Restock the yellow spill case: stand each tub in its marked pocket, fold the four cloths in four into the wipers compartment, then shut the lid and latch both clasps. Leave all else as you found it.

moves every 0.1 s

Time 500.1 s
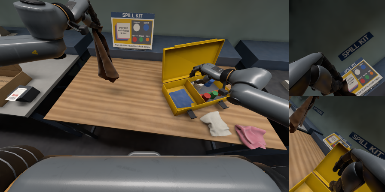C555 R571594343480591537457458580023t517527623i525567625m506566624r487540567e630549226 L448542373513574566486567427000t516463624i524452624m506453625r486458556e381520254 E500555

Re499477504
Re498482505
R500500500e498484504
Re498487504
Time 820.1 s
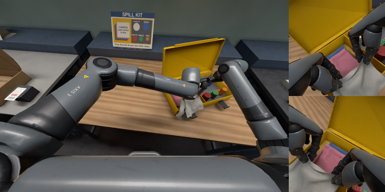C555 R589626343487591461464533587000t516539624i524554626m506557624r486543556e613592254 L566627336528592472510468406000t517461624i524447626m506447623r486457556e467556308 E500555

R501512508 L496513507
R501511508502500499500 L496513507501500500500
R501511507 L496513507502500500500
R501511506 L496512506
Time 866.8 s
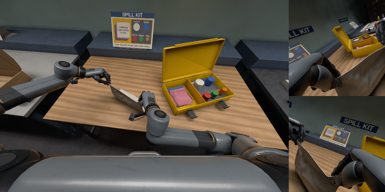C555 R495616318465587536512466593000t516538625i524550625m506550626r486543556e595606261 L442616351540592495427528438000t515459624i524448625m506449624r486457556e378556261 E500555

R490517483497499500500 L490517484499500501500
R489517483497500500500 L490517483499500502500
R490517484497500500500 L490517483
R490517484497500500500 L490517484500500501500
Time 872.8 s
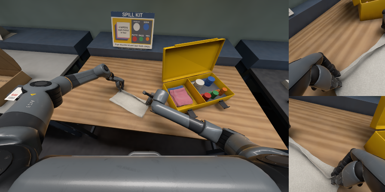C555 R507657342457589487530527592000t516538625i524551625m506550626r486543556e590608265 L452657371503593462436473428000t516459624i524448625m506449624r486457556e411571297 E500555

Rt502508497i500505501m500502498r500499505 Lt502496497i500500499m500496499r500502504
R501499501t501492498i501513500m500515499 L501499502t501511499i501488500m500486500r500502508
Rt501487499i502516500m500518500r500498507 Lt501516499i501489498m500483500r500500507
R501499501t500485500i501511498m500515500r500498507 L501498502t501517500i502484499m500486501r500500506
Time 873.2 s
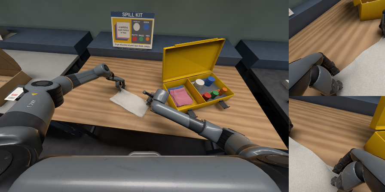C555 R508657342457589487530527592006t517536623i524558626m506559625r487542561e590608265 L452657371503592462436473428006t517463623i524442625m506440624r487459562e412571298 E500555

Rt500492500i501508499r500499505 L501498502t500509500i501491500m500494500r500501503
R501500501 L502498503t500503500i500496500m500499500
Ri500502500m500503500 L502497504
R501500501 L502495506
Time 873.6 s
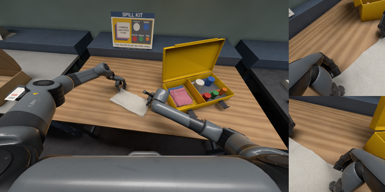C555 R508657343457589487530527592027t517525623i525569625m506569624r487540567e590607265 L453656373503592462436473428028t517476623i526431624m506431624r487460566e413571298 E500555

R501499501 L502493507
R501499502 L502493506501499499500
R501498503 L500493505502498499500
R502496504m500499500 L498494502502497498500
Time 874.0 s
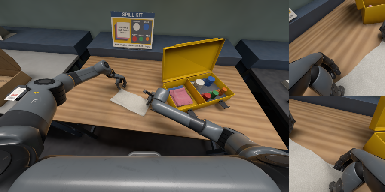C555 R508656343457589487530527592028t517525623i525569625m506571624r487540567e590607266 L453653375504593463437474427028t517476623i525432624m506431624r487460566e414570299 E500555

R503495505 L496494500503497496500
R503495505m500498500 L495494497505495495500
R503495505500499500500 L493493496506494494500
R502495504500498500500 L492491496507493493500
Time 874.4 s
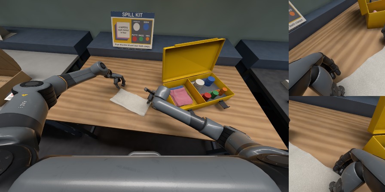C555 R509655345457589487529527592027t517525623i525569625m506569624r487540567e591606267 L452651375512594469440482422028t517476623i525432624m506431624r487460566e406569294 E500555

R501494504500498500500 L492491496507492492500
R501494503501497500500 L492490496507492492500
R500494502501496500500 L492491495507492492500
R499493502501495500500 L492491495507492492500
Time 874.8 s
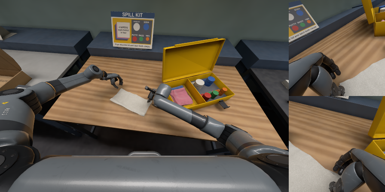C555 R510652347458589486525527593027t517525623i525569625m506568624r487540567e592605268 L449647374527595483450499414028t517476623i525432624m506431624r487460566e396569286 E500555

R498491502502494500500 L491491495508493492500
R498490502502493501500 L491491496508493492500
R498488502502492501500 L492492495507492492500
R498488503502491500500 L493492495507492492500
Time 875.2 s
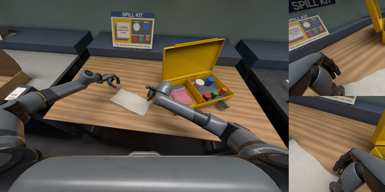C555 R509648348459590484515524596027t517525623i525569625m506568624r487540567e594603270 L446643372539592498461514409028t517476623i525432624m506431624r487460566e389572276 E500555

R498487503502491500500 L493492494507491493500
R497487503502491500500 L493491493505490494500
R497487503502491500500 L495490491503489494500
R498488503502491500500 L497490490502488494500
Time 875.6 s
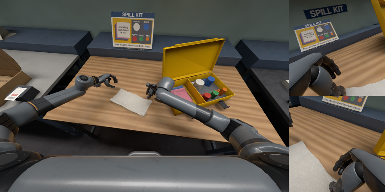C555 R508643349461590482503521598027t517525623i525569625m506568624r487540567e595600273 L444639370546588510474524406028t517476623i525432624m506431624r487460566e384574266 E500555

R498487503502491501500 L498491489501488495500
R498487503502491501500e505489507 L498491488500488496500
R498487503502491500500e505489508 L498490489500488496500
R498487503502491500500e504491507 L499490489500488495500
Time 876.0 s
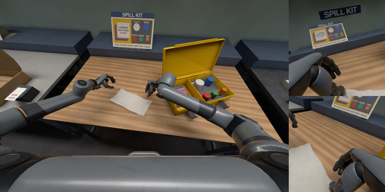C555 R507637350464591479488518598027t517525623i525569625m506568624r487540567e597596276 L442634366549585521496526404028t517476623i525432624m506431624r487460566e380570259 E500555

R498487503502492500500e503492506 L499491488500488495500
R498487503503492500500e503491506 L498491488501488496500
R498488502502491500500 L498490489501488496500
R498488502502491501500 L498490489500488496500
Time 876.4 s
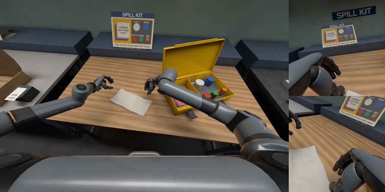C555 R506632351466591478477514596027t517525623i525569625m506568624r487540567e598592279 L442631361550582530513527405028t517476623i525432624m506431624r487460566e377565254 E500555

R498489503502493501500 L499491489500488496500
R498492502501494500500 L499492490500489496500e497489496
R499493502501495500500 L499494492500491497500
R499495501501497500500 L499495495500494498500
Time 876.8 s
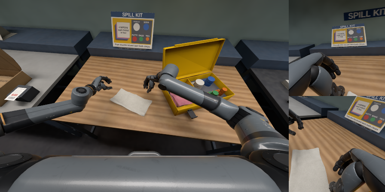C555 R506628352468592477467512594027t517525623i525569625m506568624r487540567e598589281 L441626358548579538531526408028t517476623i525432624m506431624r487460566e376560252 E500555

R499497501501498500500 L499497496500496499500
R500498500
R500499500
hold
